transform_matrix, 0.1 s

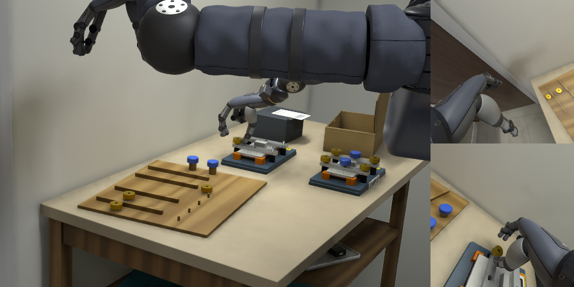R 540 -579 65, 20 -4 -98, 96 -20 21, 42, tips 11 16 124, 24 74 126, 6 74 126, -10 41 66, -21 39 59. L 610 -4 358, 0 0 -100, -100 0 0, 96, tips 15 12 123, 21 -106 124, 4 -106 125, -13 -107 122, -28 -104 102. Base. Camera 72 1142 578, 28 -92 -29, -95 -31 6
right matrix: 0.203 0.958 0.202 0.540 0.979 -0.198 -0.045 -0.579 -0.003 0.207 -0.978 0.065; gripper: 0.042; thumb: 0.011 0.016 0.124; index: 0.024 0.074 0.126; middle: 0.006 0.074 0.126; ring: -0.010 0.041 0.066; little: -0.021 0.039 0.059
left matrix: 0.000 -1.000 0.000 0.610 -1.000 0.000 0.001 -0.004 -0.001 0.000 -1.000 0.358; gripper: 0.096; thumb: 0.015 0.012 0.123; index: 0.021 -0.106 0.124; middle: 0.004 -0.106 0.125; ring: -0.013 -0.107 0.122; little: -0.028 -0.104 0.102
base: 0.000 0.000 0.000

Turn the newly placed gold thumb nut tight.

right matrix: 0.203 0.960 0.194 0.549 0.979 -0.198 -0.042 -0.571 -0.002 0.198 -0.980 0.066; gripper: 0.039; thumb: 0.017 0.020 0.124
left matrix: 0.000 -1.000 0.000 0.611 -1.000 0.000 0.000 -0.003 0.000 0.000 -1.000 0.357
base: 0.000 0.000 0.001
